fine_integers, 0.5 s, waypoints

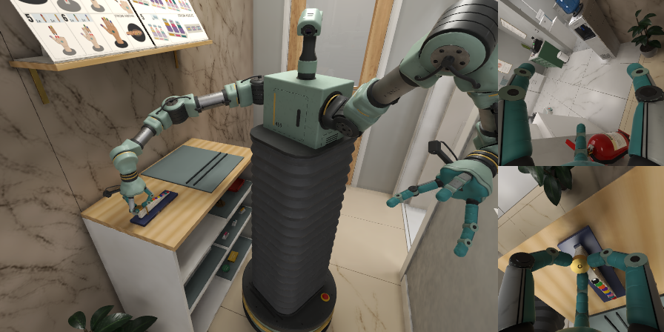R 614 -310 61, 0 0 -100, -53 -85 0, 25, tips 0 -23 132, 17 9 132, -16 12 132. L 250 524 392, 90 -13 -41, -26 -92 -30, 142, tips 0 82 147, 71 -41 147, -71 -41 147. Base. Camera 761 600 732, -53 -68 -51, -78 63 -1
61370,-30992,6124,30155,-8732,11,2492,0,-2258,13167,1670,906,13205,-1578,1195,13185,25015,52363,39167,-24841,5958,-16407,14210,0,8201,14656,7110,-4104,14652,-7109,-4104,14653,0,0,0

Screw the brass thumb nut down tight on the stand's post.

57980,-30500,11432,30605,-7016,2155,4377,0,-3176,13433,2727,1598,13472,-2739,1583,13456,24981,52415,39158,-24838,5955,-16415,14210,0,8202,14656,7111,-4105,14652,-7110,-4105,14652,0,4,2
